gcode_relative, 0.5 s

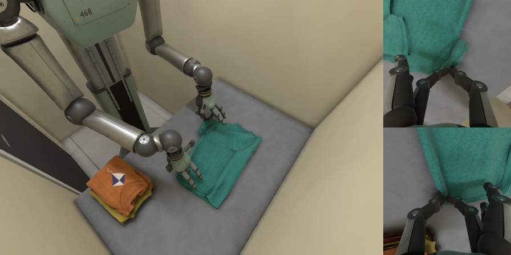R 524 -94 39, 13 3 -99, 99 11 13, 0, tips 0 -13 146, 23 78 145, 0 4 148, -23 78 145. L 436 178 73, 19 -3 -98, -87 -47 -16, 0, tips 0 14 145, 23 -86 142, 0 -3 147, -23 -80 144. Base. Camera 757 -273 785, -39 41 -82, 74 67 -2

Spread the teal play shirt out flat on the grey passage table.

T1 G91 G1 X2.9 Y0.3 Z2.8 A0.0 B-0.5 C0.0 S0.0
T2 G91 G1 X6.7 Y0.3 Z8.4 A0.3 B-0.7 C-1.8 S0.0
